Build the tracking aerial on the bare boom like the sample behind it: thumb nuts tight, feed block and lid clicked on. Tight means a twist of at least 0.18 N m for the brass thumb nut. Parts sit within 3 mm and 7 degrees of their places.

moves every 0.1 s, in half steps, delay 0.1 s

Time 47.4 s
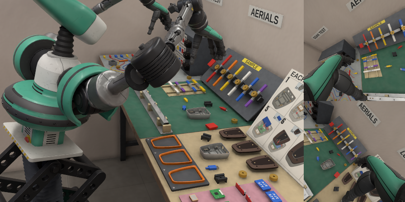C525 R549593538500600501578499563096t515488623i521606624m504606625r487607622l472604602e505567444 L511591627500600499422500438096t515512623i521394624m504394625r487393622l472396602e420584631

hold
B500503497
B502512490
B504525480
R496498507 B506537471
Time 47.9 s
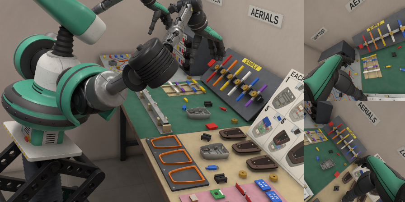C525 R548593537500600501579499561096t515488623i521606624m504606625r487607622l472604602e503567444 L512590627500600500420500439096t515512623i521394624m504394625r487393622l472396602e420584633

L494502511 B507548463
B509555457
B510561452
B511563449
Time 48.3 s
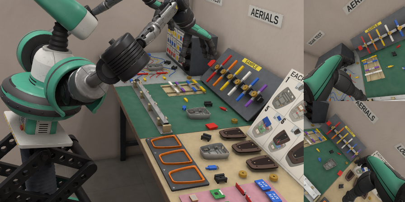C525 R540592541500600501586499552096t515488623i521606624m504606625r487607622l472604602e487567452 L514590634500600499414500449096t515512623i521394624m504394625r487393622l472396602e423584648

B512564448
B512562450
B510557454
B508550460
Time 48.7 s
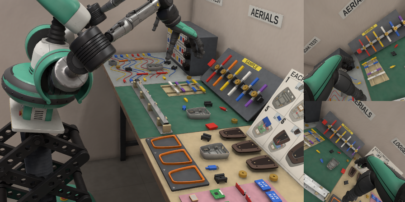C525 R530592546501600501592499538096t515488623i521606624m504606625r487607622l472604602e464567465 L519591642500600499407500462096t515512623i521394624m504394625r487393622l472396602e431584669

B506541467
B505531476
B503518485
hold
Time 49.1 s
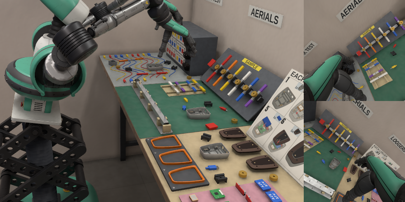C525 R524592550501600501595499530096t515488623i521606624m504606625r487607622l472604602e450567476 L522591646500600499404500471096t515512623i521394624m504394625r487393622l472396602e438584682

hold
R499500492
hold
hold
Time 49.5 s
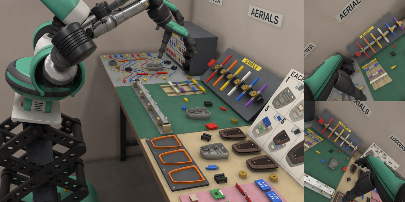C525 R525593548500600501596499529096t515488623i521606624m504606625r487607622l472604602e449567477 L522590645500600500404500471096t515512623i521394624m504394625r487393622l472396602e439584683

hold
hold
hold
hold
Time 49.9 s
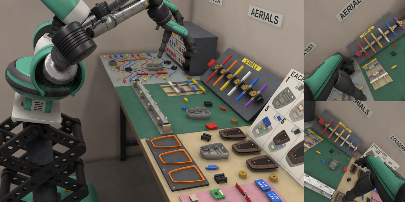C525 R525593549500600501596499529096t515488623i521606624m504606625r487607622l472604602e449567477 L522591646500600499404500471096t515512623i521394624m504394625r487393622l472396602e439584683

hold
hold
R500500498
R504500488500504500500
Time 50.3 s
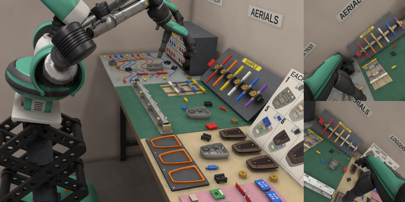C525 R524593549501600501596499529096t515488623i521606624m504606625r487607622l472604602e449567477 L522591646500600499404500471096t515512623i521394624m504394625r487393622l472396602e439584683

R508500473502510498500
R513500455504514499500e488512484
R517502440506520499500e483516479
R522506424506526499500e481522477
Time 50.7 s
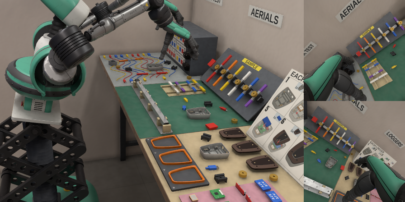C525 R527593542501600503598498522096t515488623i521606624m504606625r487607622l472604602e448569475 L522591646500600499404500471096t515512623i521394624m504394625r487393622l472396602e439584683

R524514413508528501500e482532473
R523520404508530501500e480538471
R522530400510534502500e481544469
R520542398512536504500e485552469
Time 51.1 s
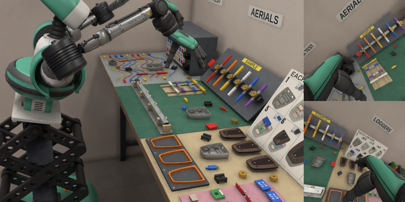C525 R532596523502600509600498500096t515488623i521606624m504606625r487607622l472604602e443575469 L522591646500600499404500471096t515512623i521394624m504394625r487393622l472396602e439584683

R519552404511536506500e492556472
R519566414511534508500e496562475
R519576428513532508500e503566480
R521586445511528510500e510568485
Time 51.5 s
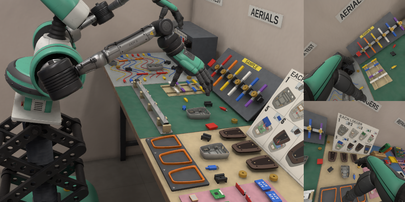C525 R536609504501598519597504475096t515488623i521606624m504606625r487607622l472604602e441588463 L522590645500600499404500471096t515512623i521394624m504394625r487393622l472396602e439584683

R522590465508524511500e521568493
R523590485506522513500e532564501
R525588506502518512500e539562508
R529582525500512510500e547558513
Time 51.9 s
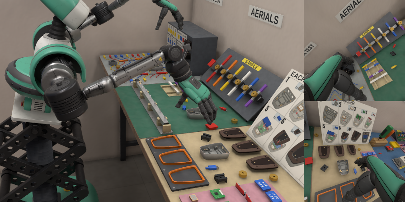C525 R541628498496597526590515459096t515488623i521606624m504606625r487607622l472604602e445602461 L522591645500600499404500471096t515512623i521394624m504394625r487393622l472396602e439584683

R528574539497508508500e548546518
R528560551493506505500e549534524
R530548557490504502500e556526531
R529536561486502502500e554514533
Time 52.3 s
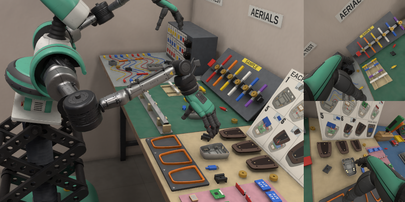C525 R547642507492597523587518454096t515488623i521606624m504606625r487607622l472604602e455612465 L522591645500600499404500471096t515512623i521394624m504394625r487393622l472396602e439584683

R523526558484502500500e551508534
R522516554484500496500e545502533
R521510548485500494500e538496530
R520502542485500494500e536492530
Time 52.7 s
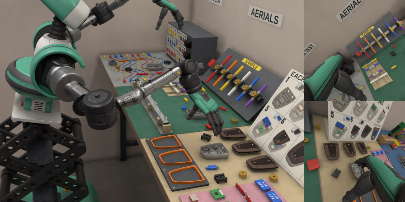C525 R553647519494599512587512451096t515488623i521606624m504606625r487607622l472604602e466614472 L522590646500600499404500471096t515512623i521394624m504394625r487393622l472396602e439584683

R517498535487500494500e529490525
R514496528489498494500e521490520
R509494522491498495500e518490517
R506496515493500495500e512492512
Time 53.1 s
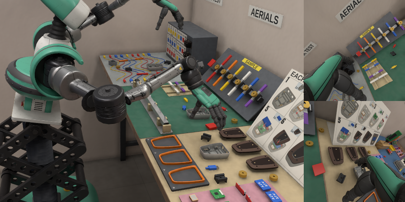C525 R556647526498600503587503451096t515488623i521606624m504606625r487607622l472604602e473612478 L522591646500600499404500471096t515512623i521394624m504394625r487393622l472396602e439584683

R503496509
R501498504498500498500
hold
hold
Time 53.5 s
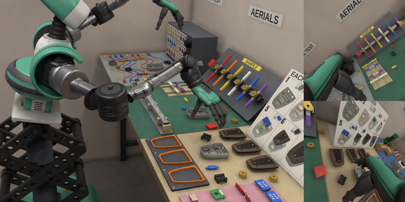C525 R557647527500600500587500451096t515488623i521606624m504606625r487607622l472604602e474611480 L522591646500600499404500471096t515512623i521394624m504394625r487393622l472396602e439584683

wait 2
Ri501500500r500492501l500499501
Ri502500500m501500500r500462496l502480507
Ri502500500m502500500r502437471l505448498
Rm502500500r502447450l507438471
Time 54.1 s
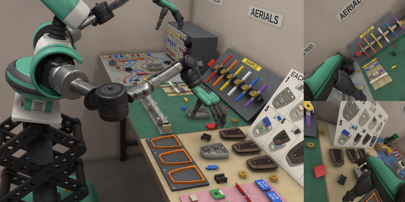C525 R557647527500600500587500451096t515488623i523605624m505606625r487580621l473591608e474611480 L522591646500600499404500471096t515512623i521394624m504394625r487393622l472396602e439584683

Rr502475452l505460452
Rr501496474l502487464
Rl500500483
Rr500500498
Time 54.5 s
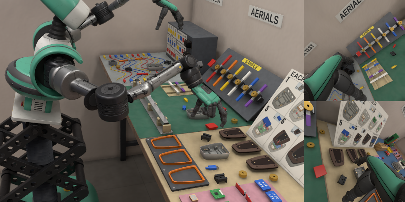C525 R557647527500600500587500451096t515488623i523606624m506606625r490540568l478538564e474611480 L522591646500600499404500471096t515512623i521394624m504394625r487393622l472396602e439584683

R498506500t500505501i500491501m500494500r500500498l500501497 L493500507
R498520502t500511501i500486501m500489500 L481500519
R497532504t500511501i501486500m500488500 L464504537
R497538504t500513500i501489500m500488500 L445510556
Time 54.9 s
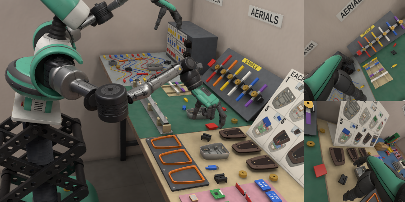C525 R557650527500600500587500451085t515496624i523594625m506598625r490540566l478539560e474612479 L520591648500600499404500471096t515512623i521394624m504394625r487393622l472396602e437585685

R498534502t500512500i500495500m500488500 L435518569
R500526502t500511500i500494500m500490500 L430524572
R500514500t500506500m500495500 L428530572e420528556
R500506500t500505500i500497500 L430534572
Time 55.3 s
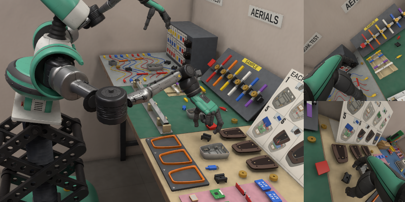C525 R557656528500600500587500451060t515510624i524585625m506584625r490540566l478539560e474614479 L506595662501600500404501471096t515512623i521394624m504394625r487393622l472396602e425591697

Rt501516499i499492500m500493499r500501498l501500498 L430538570
Rt500503500i500498500m500498500r500501500l501500500 L430540570
Rt500496500i500501500r500500501 L432542570
Rm500503500l500500501 L433542568
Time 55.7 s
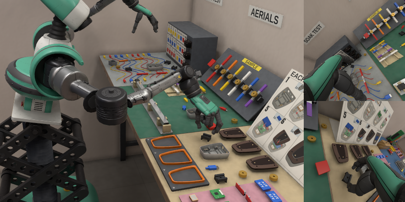C525 R557657528500600500587500451047t516518624i523579625m506580625r490541565l479539559e474614479 L491604678501600500404501471096t515512623i521394624m504394625r487393622l472396602e406598706

L433542568
L432544570
L432544570
L432542570
